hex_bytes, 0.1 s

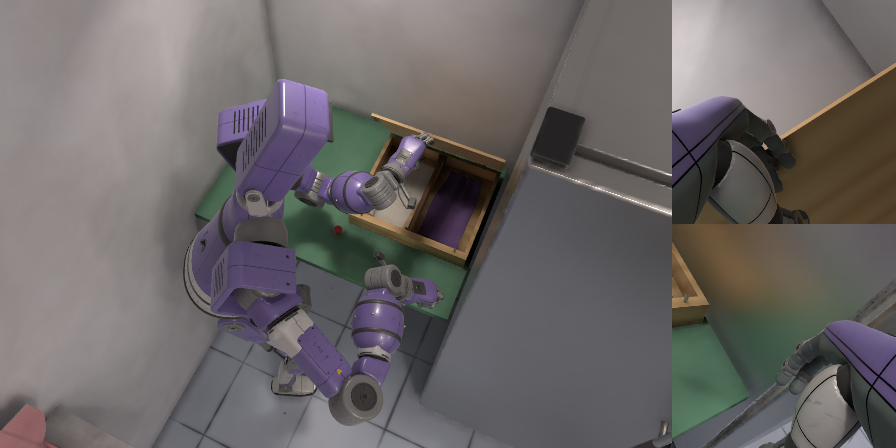R 188 1510 592, 0 100 0, 99 0 11, 55, tips 14 11 124, 24 82 125, 6 82 125, -10 40 66. L 214 1362 970, 42 68 60, -36 73 -58, 29, tips 15 -19 124, 24 -73 125, 6 -54 118, -10 -41 66. Base. Camera 1687, -2 88 48, 100 2 0

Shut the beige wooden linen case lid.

8008008008008008006C680080080080080080080080080080080080081E91B805800800800A3880080080080080080080877882B800800800803804800
